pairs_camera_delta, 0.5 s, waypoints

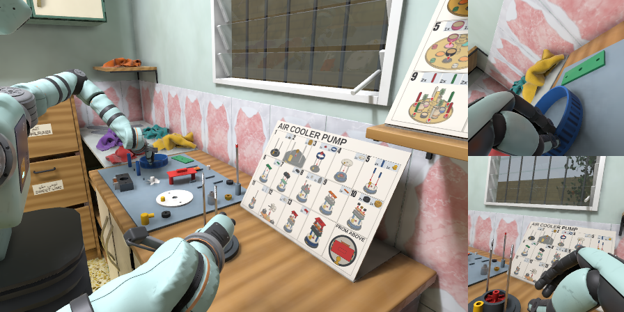R -44 142 527, -24 40 88, 69 -57 44, 12, tips 13 27 104, 18 52 106, 4 52 105. L -349 27 1265, 1 83 56, -3 56 -83, 0, tips 13 -37 104, 18 -45 105, 4 -44 106. Base. Camera 464, -1 -95 -32

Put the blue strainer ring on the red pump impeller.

R: position x=+0 y=+0 z=+0 rotation rx=-0.1 ry=-0.4 rz=+0.5 grip=-1 thumb thumb_x=+0 thumb_y=+0 thumb_z=+0 index index_x=+0 index_y=+0 index_z=+0 middle middle_x=-1 middle_y=+0 middle_z=-1 | L: position x=+30 y=-45 z=-57 rotation rx=+0.0 ry=+8.3 rz=+2.6 thumb thumb_x=+4 thumb_y=-33 thumb_z=-22 index index_x=-2 index_y=+23 index_z=-14 middle middle_x=+0 middle_y=+15 middle_z=-9 | base forward=+0 left=+0 turn_left=-0.1
